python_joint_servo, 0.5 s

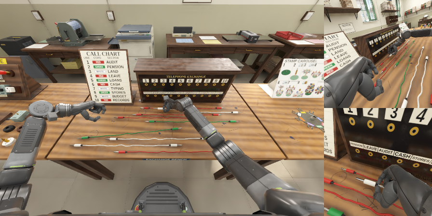R joints 41 10 -38 71 32 -52 43, 608 -9 30, 1 50 -86, 100 -2 0, 0, tips 18 36 106, 19 53 108, 6 44 65, -10 41 58, -21 40 53. L joints 14 47 7 94 98 -76 -30, 448 322 153, 1 -52 -85, -77 54 -34, 7, tips 18 -31 106, 18 -62 108, 6 -44 74, -10 -40 66, -21 -39 60. Torso joints 320. Base. Head 0 46. Camera 83 2 611, 68 0 -73, 0 -100 0
right.servo_j([0.721, 0.179, -0.667, 1.240, 0.552, -0.910, 0.746])
right.gripper.move(0.000)
right.move_thumb(0.018, 0.036, 0.106)
right.move_index(0.019, 0.053, 0.108)
right.move_middle(0.006, 0.044, 0.065)
right.move_ring(-0.010, 0.041, 0.058)
right.move_little(-0.021, 0.040, 0.053)
left.servo_j([0.250, 0.812, 0.120, 1.632, 1.705, -1.321, -0.522])
left.gripper.move(0.007)
left.move_thumb(0.018, -0.031, 0.106)
left.move_index(0.018, -0.062, 0.108)
left.move_middle(0.006, -0.044, 0.074)
left.move_ring(-0.010, -0.040, 0.066)
left.move_little(-0.021, -0.039, 0.060)
torso.move(0.320)
base.move(0.000, 0.000, 0.000)
head.move(0.001, 0.800)

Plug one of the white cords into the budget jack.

right.servo_j([0.692, 0.203, -0.671, 1.343, 0.484, -0.973, 0.861])
right.move_thumb(0.018, 0.042, 0.103)
right.move_index(0.020, 0.048, 0.105)
right.move_middle(0.006, 0.045, 0.064)
right.move_ring(-0.010, 0.042, 0.057)
right.move_little(-0.021, 0.041, 0.052)
left.servo_j([0.248, 0.809, 0.118, 1.641, 1.701, -1.316, -0.515])
left.move_index(0.018, -0.063, 0.108)
left.move_ring(-0.010, -0.041, 0.067)
